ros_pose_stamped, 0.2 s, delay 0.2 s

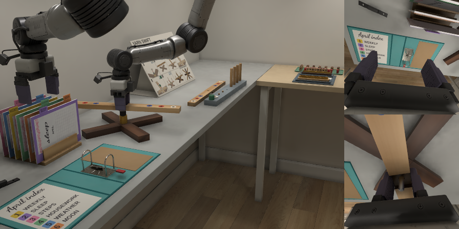R 328 48 93, 0 0 -100, 24 -97 0, 36. L 330 448 239, 0 0 -100, 0 -100 0, 94. Base. Camera -456 1215 518, 42 -85 -32, -90 -44 -2
right_pose: {position: {x: 0.3276, y: 0.0476, z: 0.0929}, orientation: {x: 0.993, y: 0.121, z: 0.000, w: 0.001}}
right_gripper: {position: 0.0359}
left_pose: {position: {x: 0.3303, y: 0.4477, z: 0.2389}, orientation: {x: -1.000, y: 0.000, z: 0.000, w: 0.000}}
left_gripper: {position: 0.0940}
base: {forward: 0.0000, left: 0.0000, turn_left: 0.000}

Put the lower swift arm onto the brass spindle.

right_pose: {position: {x: 0.3276, y: 0.0476, z: 0.0919}, orientation: {x: 0.993, y: 0.121, z: 0.000, w: 0.001}}
right_gripper: {position: 0.0499}
left_pose: {position: {x: 0.3302, y: 0.4478, z: 0.2390}, orientation: {x: -1.000, y: 0.000, z: 0.000, w: 0.000}}
base: {forward: 0.0000, left: -0.0001, turn_left: 0.000}
